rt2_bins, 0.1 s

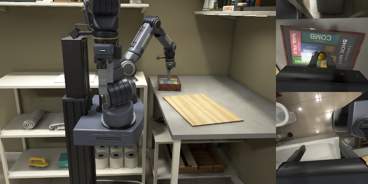R 67 -483 329, 0 0 -100, 0 100 0, 110. L 356 591 71, 0 0 -100, 1 100 0, 25. Base. Camera 177 -1148 531, -3 95 -32, 100 3 1

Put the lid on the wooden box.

0 128 128 128 128 128 128 0 128 128 128 128 128 128 144 128 128 128
